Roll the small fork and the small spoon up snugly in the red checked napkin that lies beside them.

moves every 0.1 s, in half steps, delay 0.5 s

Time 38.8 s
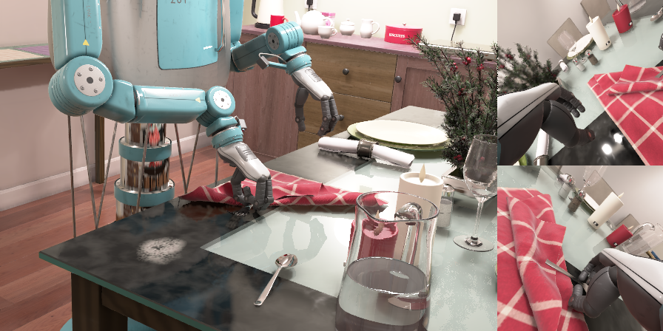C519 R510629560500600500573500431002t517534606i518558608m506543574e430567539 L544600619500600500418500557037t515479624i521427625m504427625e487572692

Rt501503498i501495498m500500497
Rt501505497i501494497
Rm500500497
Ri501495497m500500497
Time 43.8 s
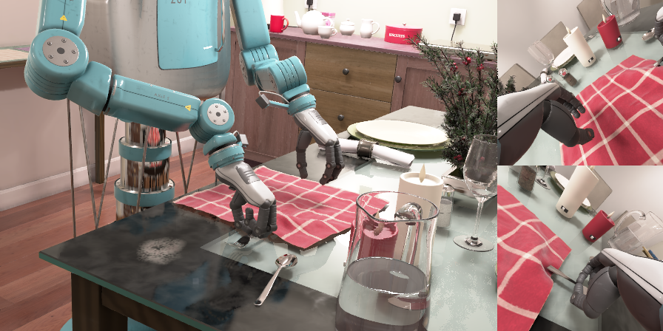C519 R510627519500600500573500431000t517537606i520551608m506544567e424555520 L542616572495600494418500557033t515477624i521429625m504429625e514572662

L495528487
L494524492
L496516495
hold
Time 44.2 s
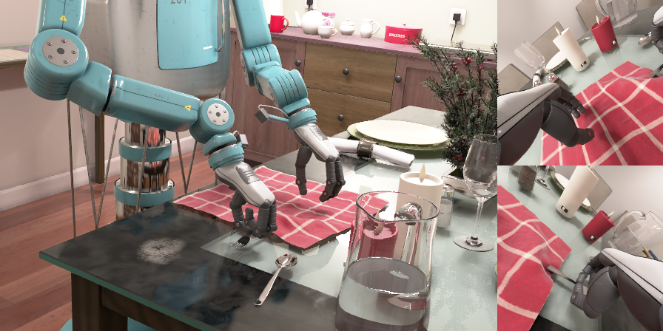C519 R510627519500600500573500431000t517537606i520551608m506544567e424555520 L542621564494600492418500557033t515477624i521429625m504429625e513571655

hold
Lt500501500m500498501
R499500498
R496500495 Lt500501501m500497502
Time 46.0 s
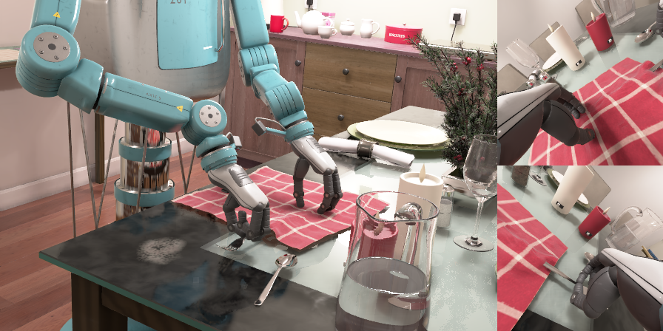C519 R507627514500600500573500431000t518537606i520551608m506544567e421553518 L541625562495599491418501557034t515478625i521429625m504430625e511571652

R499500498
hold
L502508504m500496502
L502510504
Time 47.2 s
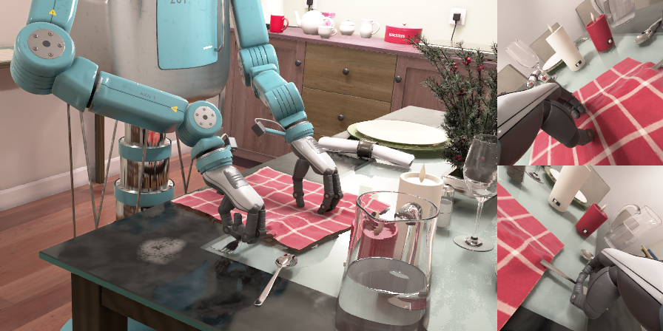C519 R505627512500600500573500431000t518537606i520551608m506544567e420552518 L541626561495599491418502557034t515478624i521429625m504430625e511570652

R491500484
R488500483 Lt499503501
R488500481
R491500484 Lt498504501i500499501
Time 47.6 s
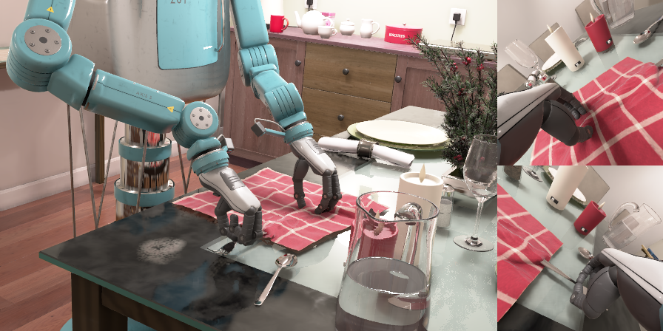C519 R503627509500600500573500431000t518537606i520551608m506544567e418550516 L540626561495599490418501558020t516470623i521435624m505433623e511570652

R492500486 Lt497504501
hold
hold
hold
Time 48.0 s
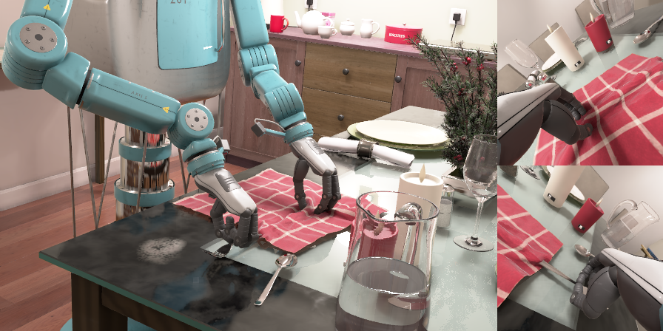C519 R502627507500600500573500432000t518537606i520551608m506544567e417549515 L540626561495599490418501557020t518470623i521434624m505435623e511570652

Lt496502501i500501500m499499502
Rm500500501 L504512509t497495499i500504499m500501501
Rm500500502 L504510509t498488497i499509497m500504500
Lt498483494i499512496m500506499
Rt500504498 L501508508
Ri501496497 Lt500491497i500506498m500503500
Rt500505497i501495497 L501504506i500505499
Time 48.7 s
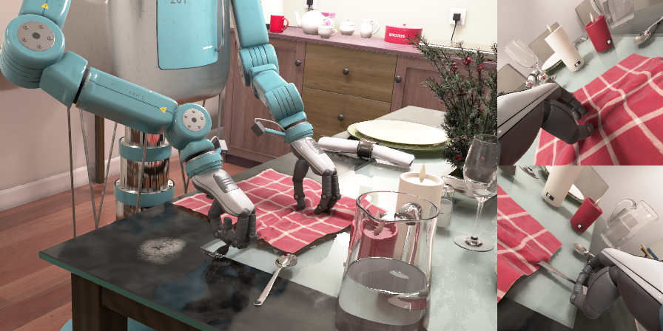C519 R501627506500600500573500432000t518537607i520551608m506544567e416549515 L540626561494599490418501557021t519470624i521434625m504435624e511570652

Lm500501501
Rt500506496i500494496m500500499 Lt500493498i500507499m500502501
Lt500492497m500503500
R498500494t500508496i501493496m500500498 Lt500491497i500508498
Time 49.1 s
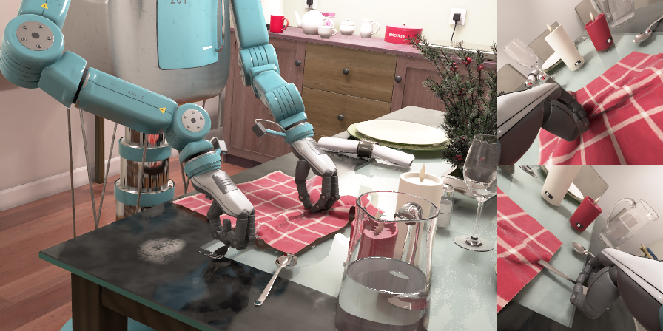C519 R501627506500600500573500431000t518537607i520551608m506544568e416549515 L541626561494599491418501557000t517458620i520443622m505442622e511570652

R494500492 Lt500490497i500509497m500503500
R493500488t501509496i502492495m500500498 Lt500489496
R493500488t500507496i500493496 Lm499503500
R493500488t500504498i500496497 Lt500488496i499510497m499503500
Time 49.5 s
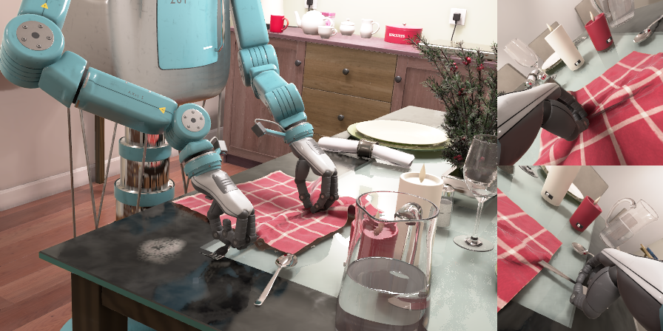C519 R501627506500600500573500431000t518537606i520551608m506544568e416549515 L540626561494599491418501557000t517458620i521443623m505443622e511570652

R493500488t501503498m500500502 Li499510496
R490500487 Li499511496m500503499
R490500487 Lt500487495m500503499
R489500485i500497498m500500502 Li499512496
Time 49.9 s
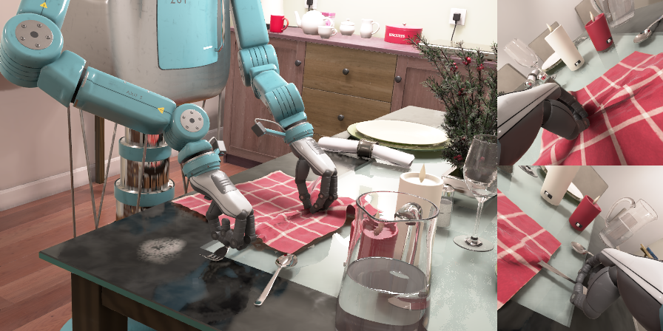C519 R500627505500600500573500432000t517538606i519551608m506544566e415548515 L540626561494599491418501557000t517458621i521444624m505445623e511570652

R489500485 Lm500503499
R488502483 Lt499486494
R488502483 Li498512495m501503499
hold
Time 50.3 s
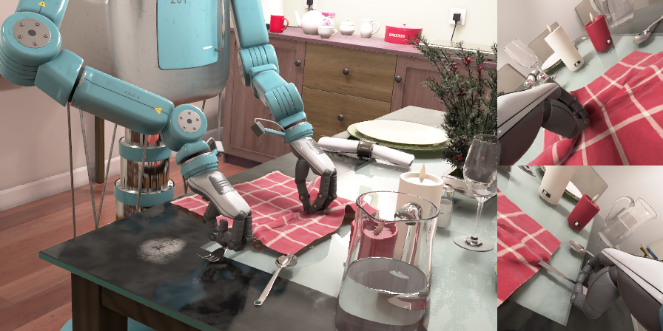C519 R499627503500600500573500432000t518537606i520551608m506544567e415548514 L540626561494599491418500558000t518458622i522444625m504447623e511570652

hold
hold
hold
hold
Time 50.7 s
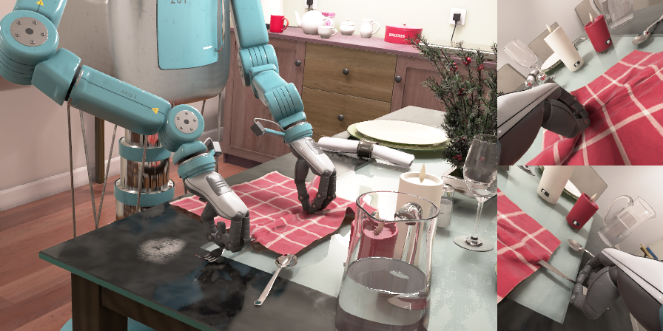C519 R498627502500600500573500432000t518537606i520551608m506544569e414547514 L540626561494599490418501558000t518458622i522444625m504448623e511570652

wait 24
L507506512
L510506518
L513506521
Ri501496497 L510506519
L512506519
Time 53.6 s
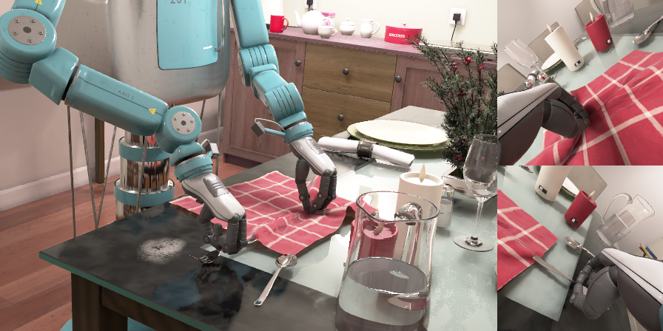C519 R498627501500600500573500431000t518537606i520551608m506544569e413547514 L540626561494599491418501557000t518458622i522444625m505448623e511570652

L512504517
Rt500505498i500495497m500500499 L510504518
L510504518
Rt500506497i500494496 L510504518
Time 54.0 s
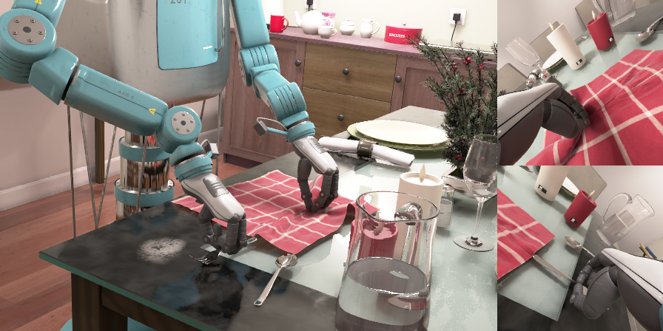C519 R497627501500600500573500431000t518537606i520552608m506544569e413547514 L542626563494599491418501557000t518458622i521444625m505448623e512571653

R500500500 L512504517
Rt501507497i502493495m500500499 L510504518
Rt500504499i501495497 L509504516
hold
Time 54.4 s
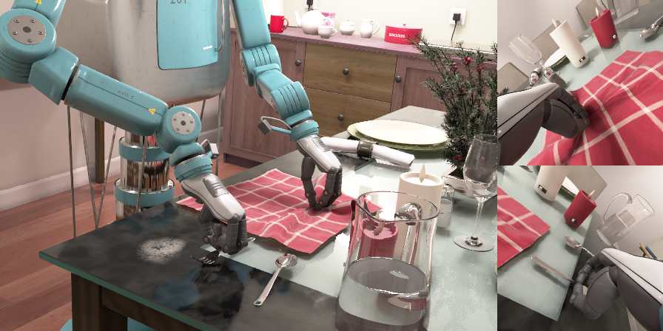C519 R497627501500600500573500431000t517537606i520552608m506544568e413547514 L544626566494599491418500557000t517458622i521444625m505448623e513571657

Rt501503499i497497498m500500501 L502504506
hold
hold
L500504504t500489495i499510496m499500500
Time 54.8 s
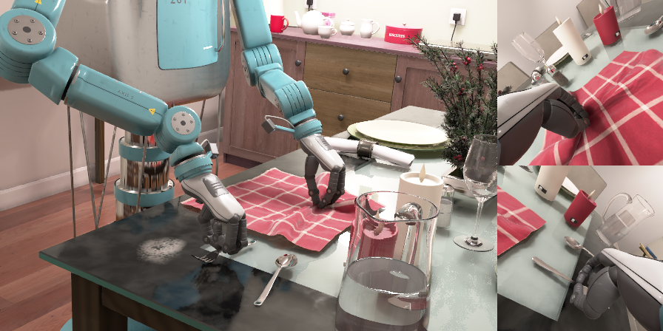C519 R497627501500600500573500431000t517537606i522551608m506544568e413547514 L546626569494599491418500557000t517458622i521444625m505448623e513571659

L500506504t499502500i500498499m499491502
L498506505t498518502i500485501m500484502
L498506505t498523502i500482501m500479502
L498508505t498523502i500480501m500480502
L498510505t499518501i500485500m500482502
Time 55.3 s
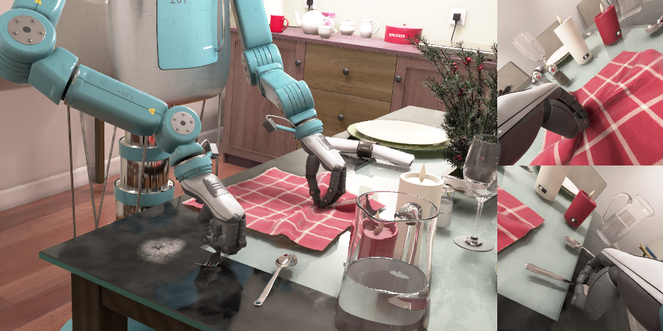C519 R497627501500600500573500431000t515537607i519552608m506544568e413547514 L546626570494599491418500557000t517458622i521444625m505448623e514571660

L496510506t499514500i500494500m500486501
Lt499511500i500501500m500489501
L496512506
Lt500502501i500501500m500493502
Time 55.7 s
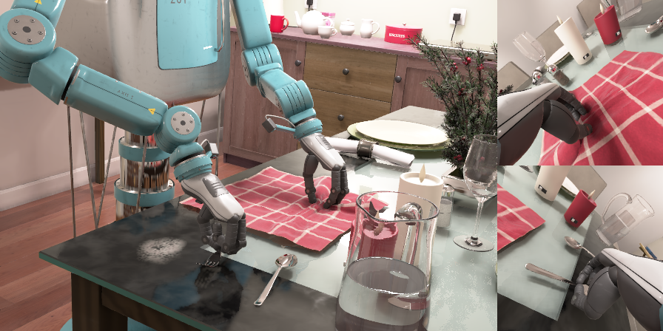C519 R497627501500600500573500431000t515537607i519552608m506544568e413547514 L546626570495599491418501557031t516475624i521428626m504431624e514571660

L496510506t500491500i500503500m500500502
Rt504503499i501496497m500500501 Lt501483498i500508499m500504501
L496512506t502478496i499512498m500507500
L496510506t501485497
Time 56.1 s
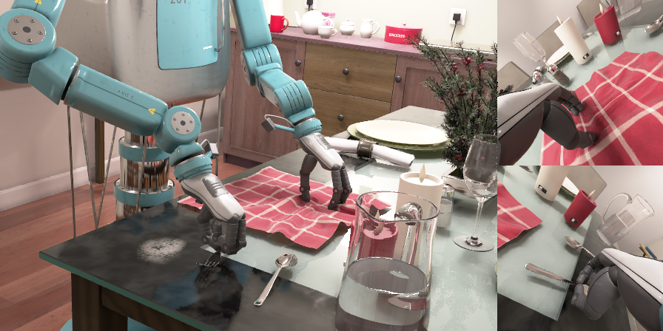C519 R497627501500600500573500431000t515537607i519552608m506544568e413547514 L546626570495599491418501557045t515483624i521423625m504423624e513571660

L494496507t499513502i500494501m500500502e507498506
L496484506
L501482502m500496502
Lm500499500
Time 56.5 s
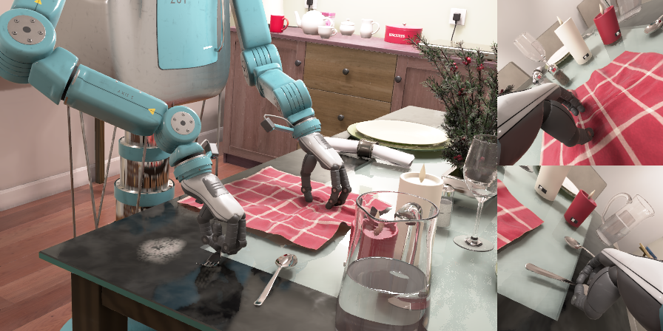C519 R497627501500600500573500431000t516537607i520552608m506544569e413547514 L545626570495599491418501557031t515472623i521428625m504423624e513572660

hold
hold
R500482500 L497476503
R501464502 L496454510500502500500t500498500i500501500
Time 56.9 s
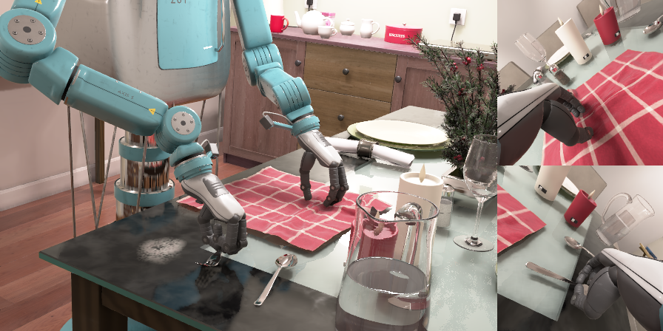C519 R497627501500600500573500431000t516537607i520551608m506544569e413547514 L545624571494599492418500557039t515479624i521425626m504425626e514571662

R502450510 L498450525i500502500m500502500
R505450526 L500458541502500499500
R509464551e503496497 L500466565504500498500
R511480571 L499470583506500498500
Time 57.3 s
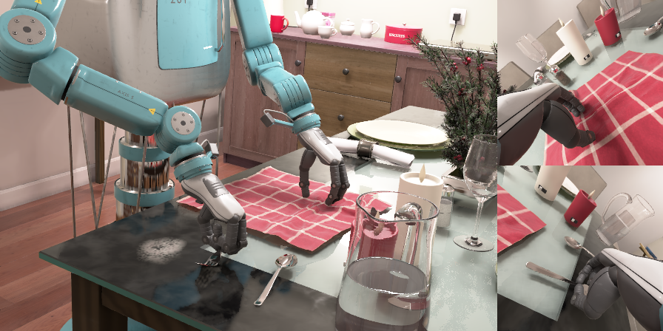C519 R497626501500600500573500431000t516537607i520551608m506544569e413546513 L545622571494599492418500557041t515481624i521425626m504425625e514571662

R515492585 L499474594506500498500
R515498591 L500474596505500496500
R514500594 L500474598507500495500e507480588
R514498594 L500474596507500497500e511472587
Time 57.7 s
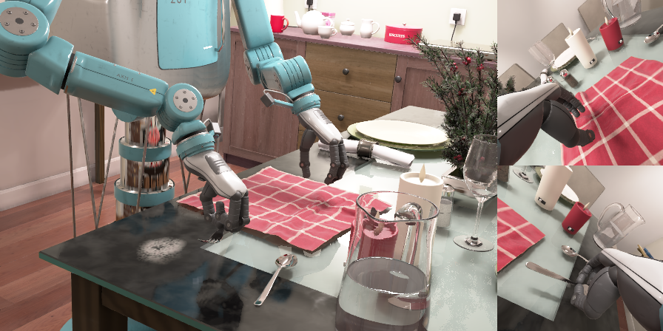C519 R498617504500600500573500431000t516537607i520551608m506544569e411544512 L544613578495600492418500558038t515480624i521426626m504427625e515571667

R516498593 L501476589506500498500
R516500593 L500478581504500498500
R516500593e539536540 L501484563504500498500
R514498594e542532543 L500488541
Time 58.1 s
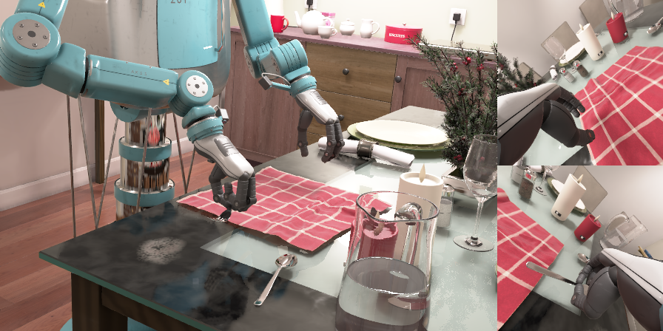C519 R501615525500600500573500431000t516537607i520551608m506544569e416550516 L544606600498600496418501558038t515480624i521427626m504427625e516569689

R515498591e542532547 L500494520
R515498591e541532554
R514500594e540532559
R515500591500502500500t503504498e539526562
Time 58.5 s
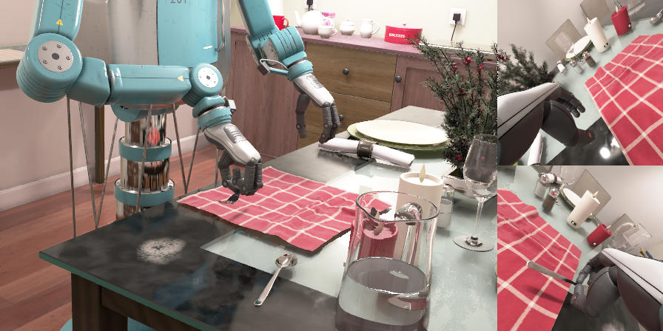C519 R504615545500600500573500431000t516537607i520551608m506544569e423558525 L544602617500600499418500558038t515480624i521427626m504427625e517562705

R514510579e532522556
R510524563
R505534537
R503536516
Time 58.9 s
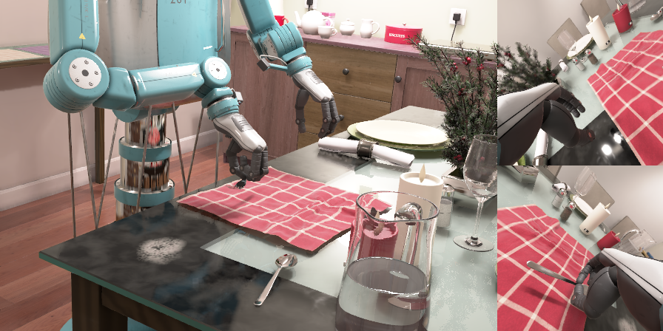C519 R507614562500600500573500431000t516537607i520551608m506544569e429563532 L544601620500600499418500558038t515480624i521427626m504427625e517561707

R500524504
hold
R500500500
hold
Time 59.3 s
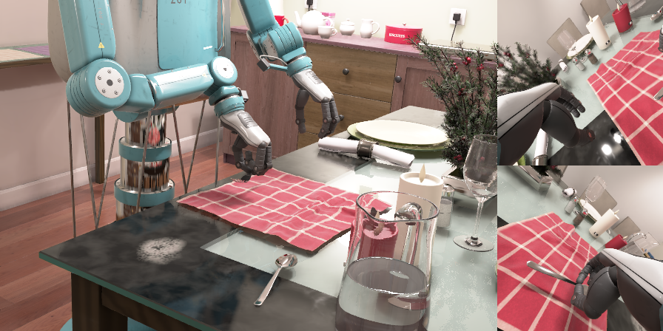C519 R510618577500600500572500431000t516537607i520551608m506544569e436568544 L544601620500600500418500558038t515480624i521427626m504427625e517561707

hold
R504506498500504500500
R506514499500510500500
R508524499500516500500
R510528498500520500500
R510524498500518500500
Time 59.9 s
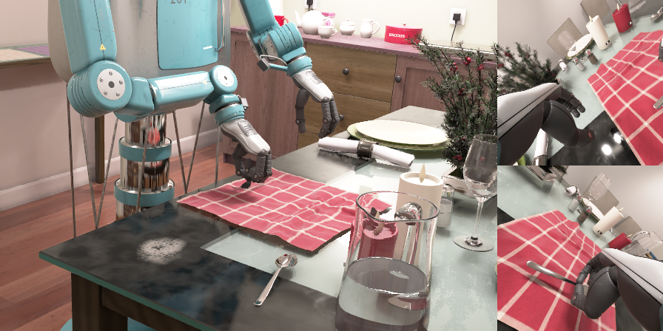C519 R510622578500600500572500431000t516537607i520551608m506544569e436569547 L544601620500600500418500558038t515480624i521427626m504427625e517561707

R508518499500514500500t503503498i500497498
R504510498t501501499i500499499
Rt500499500i500501500
Rt500499500i500502500
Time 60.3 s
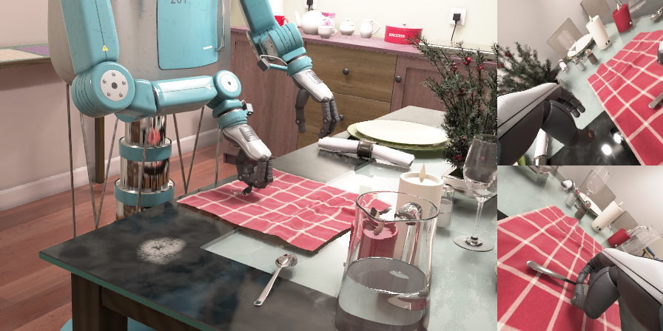C519 R511626578500600500565500424000t516537607i520551608m506544569e438570551 L544601620500600500418500558038t515480624i521427626m504427625e517561707

Rt500498500i500502500
Rt500497500i500503500
Rt500494501i499507500m500500501
Rt501494501i499509500m500500503
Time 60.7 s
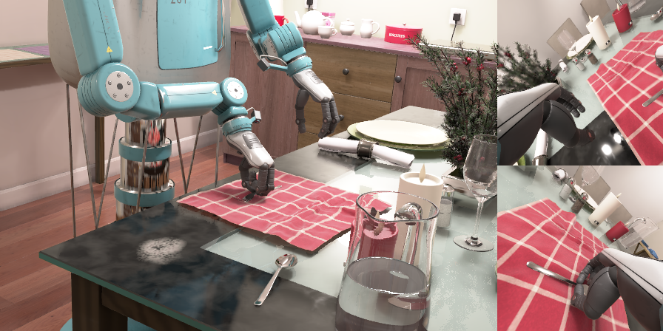C519 R512628578500600500560500420000t516536606i520552608m506544569e439571554 L544601620500600500418500558038t515480624i521427626m504427625e517561707

Rt501497500m500500504
Ri499504500
Rm500500502
hold
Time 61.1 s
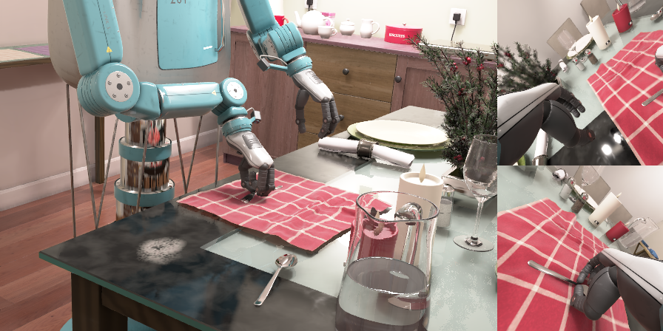C519 R512629578500600500560500420002t516533606i520555608m506544569e439571554 L544601620500600500418500558038t515480624i521427626m504427625e517561707

R500498500t501500500m500500501
R502484499
R501466497e506494489
R501452491e507492480
R501450478t499498500i499503500
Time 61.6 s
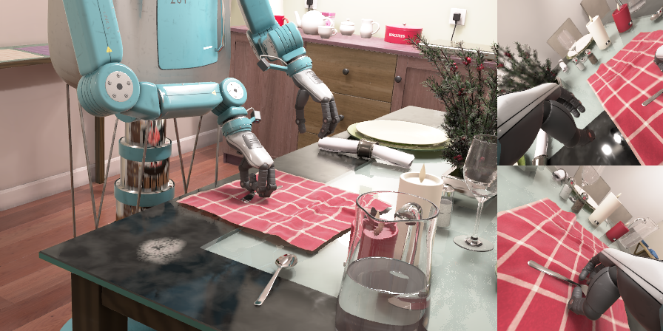C519 R512628578500600500560500420008t517530607i518563608m506544573e439571554 L544601620500600500418500558038t515480624i521427626m504427625e517561707

R502462449500494500500t499496500i499505500
R503478425500490500500
R504488403500488500500 L500500500
R504492392500486500500t500499500
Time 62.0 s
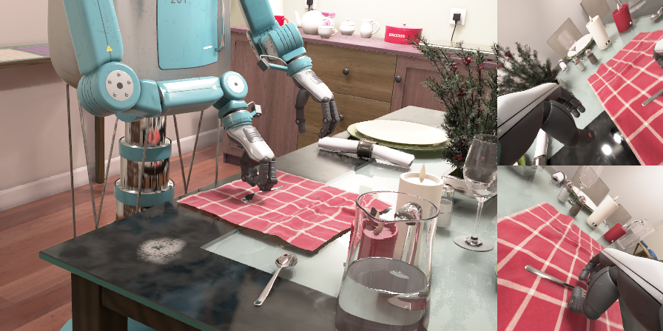C519 R513622577500600500560500420008t518530607i518563608m506544574e440570552 L544601620500600500418500558038t515480624i521427626m504427625e517561707

R504492387500484500500e470460419
R504494387500486500500e472456425
R503494386500486500500
R503494386500486500500
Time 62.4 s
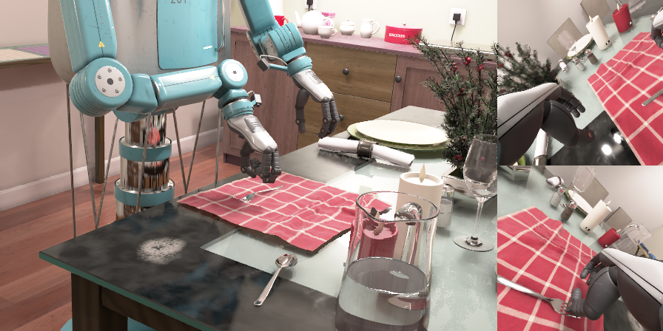C519 R513616562500600500564500423014t517527607i517568608m506544574e436567540 L544601620500600500418500558038t515480624i521427626m504427625e517561707

R504492387500486500500
R504492387500486500500
R506492387502486499500
R504494387502486499500e492454462
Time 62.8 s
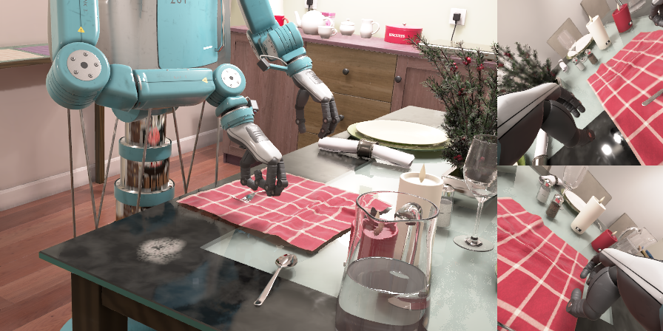C519 R514615539500600500572500431014t517527606i517568608m506544574e430558525 L544601620500600500418500558038t515480624i521427626m504427625e517561707

R503492386500486500500e498456466
R504492387500488500500e505462472
R505494394500488500500e512468477
R503494401499488498500e516470482
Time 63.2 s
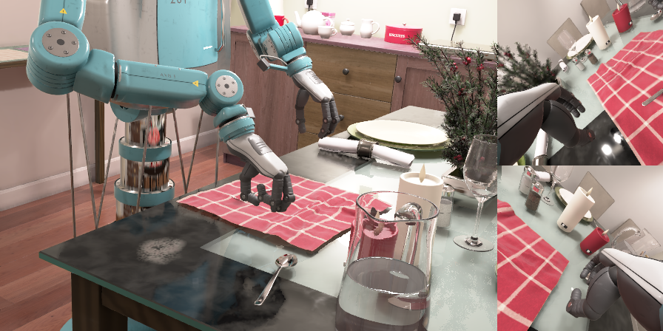C519 R515614518499600500578501438014t517527606i517568608m506544574e426551517 L544601620500600500418500558038t515480624i521427626m504427625e517561707

R502494423499490498500
R501496447500494500500
R502500473500496500500
hold
